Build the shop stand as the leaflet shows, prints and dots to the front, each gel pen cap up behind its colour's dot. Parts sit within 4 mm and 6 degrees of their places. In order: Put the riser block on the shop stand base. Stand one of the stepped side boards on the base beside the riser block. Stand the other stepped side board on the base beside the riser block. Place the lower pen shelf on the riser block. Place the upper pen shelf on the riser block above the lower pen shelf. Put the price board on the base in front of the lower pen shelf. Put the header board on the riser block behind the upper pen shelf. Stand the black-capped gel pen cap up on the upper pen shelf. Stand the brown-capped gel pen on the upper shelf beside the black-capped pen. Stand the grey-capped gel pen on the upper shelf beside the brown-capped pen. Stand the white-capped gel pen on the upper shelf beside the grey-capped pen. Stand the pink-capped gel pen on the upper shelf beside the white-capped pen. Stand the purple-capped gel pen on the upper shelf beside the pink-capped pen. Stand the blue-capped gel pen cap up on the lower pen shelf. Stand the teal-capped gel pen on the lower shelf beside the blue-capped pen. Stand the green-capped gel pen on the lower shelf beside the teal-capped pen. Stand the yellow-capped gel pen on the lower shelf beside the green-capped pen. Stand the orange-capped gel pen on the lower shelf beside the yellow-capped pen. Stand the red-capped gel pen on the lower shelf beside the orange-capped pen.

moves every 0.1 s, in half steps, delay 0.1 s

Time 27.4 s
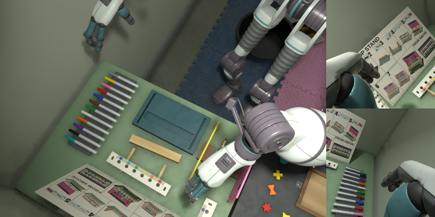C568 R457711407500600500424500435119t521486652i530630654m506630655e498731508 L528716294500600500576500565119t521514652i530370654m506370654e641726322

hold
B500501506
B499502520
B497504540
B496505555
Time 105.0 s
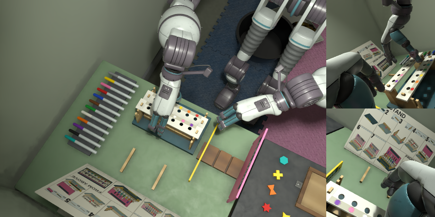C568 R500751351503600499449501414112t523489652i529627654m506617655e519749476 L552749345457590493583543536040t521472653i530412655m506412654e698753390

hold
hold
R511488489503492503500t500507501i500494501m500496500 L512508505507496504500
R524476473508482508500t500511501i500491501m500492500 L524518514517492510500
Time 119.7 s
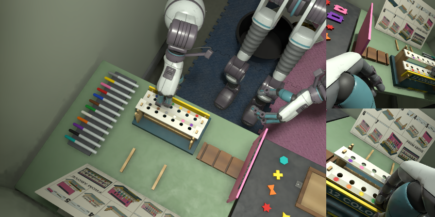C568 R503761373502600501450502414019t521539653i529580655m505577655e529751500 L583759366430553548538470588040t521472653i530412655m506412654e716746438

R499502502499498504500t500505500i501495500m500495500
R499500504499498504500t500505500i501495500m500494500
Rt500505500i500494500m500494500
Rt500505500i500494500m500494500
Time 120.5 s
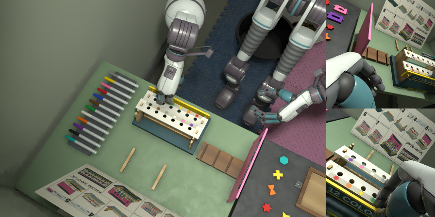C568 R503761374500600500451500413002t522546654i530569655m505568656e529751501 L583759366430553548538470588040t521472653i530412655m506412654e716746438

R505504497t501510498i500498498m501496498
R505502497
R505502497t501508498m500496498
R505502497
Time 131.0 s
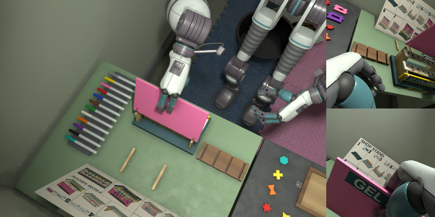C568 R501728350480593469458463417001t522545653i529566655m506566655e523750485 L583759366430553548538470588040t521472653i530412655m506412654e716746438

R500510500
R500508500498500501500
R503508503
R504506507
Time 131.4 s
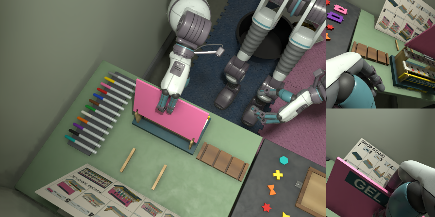C568 R501730350480592467458462418001t522545653i529566655m506566655e524751488 L583759366430553548538470588040t521472653i530412655m506412654e716746438

R504504507t501513496
R502504506
R497502497505500497500
R492502486511500495500
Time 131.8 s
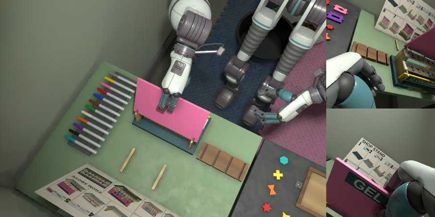C568 R501731352480592467458461418001t522545653i529566655m506566655e525751490 L583759366430553548538470588040t521472653i530412655m506412654e716746438

R488498476516500492500
R487500474522500488500
R484502471525500485500
R484506471524500488500
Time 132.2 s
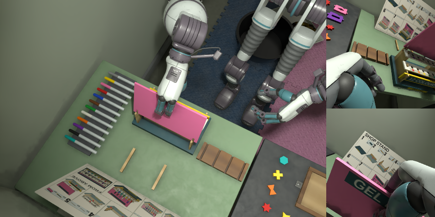C568 R499731348486597478456474414001t522545653i529566654m506566655e520749480 L583759366430553548538470588040t521472653i530412655m506412654e716746438

R489506480516500492500
hold
hold
hold
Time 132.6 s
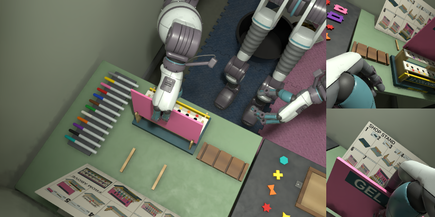C568 R498732345492599488455485412001t522545653i529566655m506566655e516747470 L583759366430553548538470587040t521472653i530412655m506412654e716746438

hold
hold
R495502491507498496500
R493506483515498494500
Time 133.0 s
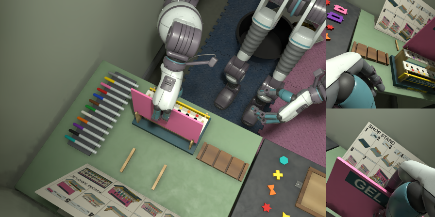C568 R498732345491599488455485412001t522545653i529566655m506566655e516747470 L583759366430553548538470588040t521472653i530412655m506412654e716746438

R494510485513500494500
R498514492
R498514501
R499510504
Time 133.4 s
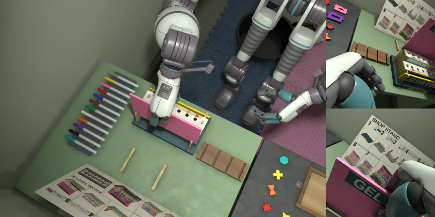C568 R497735343495600495455493411001t522545653i529566655m506566655e514745464 L583759366430553548538469587040t521472653i530412655m506412654e716746438

R499510502
R498510501
R496506501
R495502503
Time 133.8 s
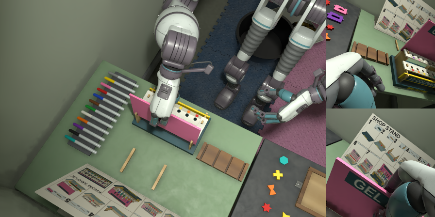C568 R497736343495600495455493411001t522545653i529566655m506566655e514746466 L583759366430553548538470588040t521472653i530412655m506412654e716746438

R493500506
R493500504
R498500501
R505502497
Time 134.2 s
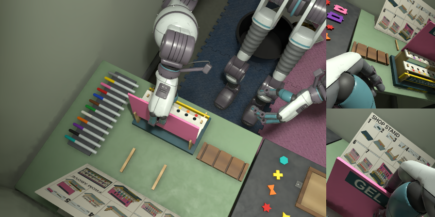C568 R495737344495600495455493411001t522545653i529566655m506566655e514746467 L583759366430553548538470588040t521472653i530412655m506412654e716746438

R507502496
R505504497
R502502499
hold
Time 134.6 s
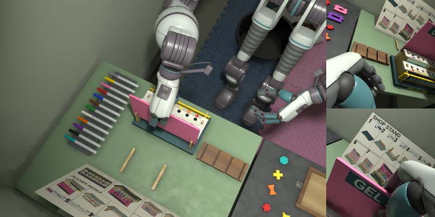C568 R496737344495600495455493411001t522545653i529566655m506566655e515746467 L583759366430553548538470588040t521472653i530412655m506412654e716746438

hold
hold
R500502500
R500506500t500513496i500491497m500494497
R500510500502500499500
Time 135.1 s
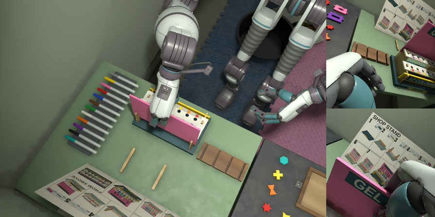C568 R496738344495600495455493411001t522545653i529566655m506566655e515746467 L583759366430553548538470588040t521472653i530412655m506412654e716746438

R500512500
R500512500
R502512499
R502508499
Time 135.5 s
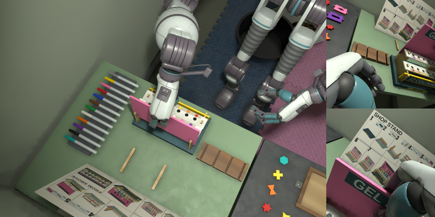C568 R496741344495600496455494411001t522545653i529566655m506566655e515747468 L583759366430553548538470588040t521472653i530412655m506412654e716746438

R500506500
hold
hold
hold
R500502500t500509497i500494498m500496498 L482488480505506497500
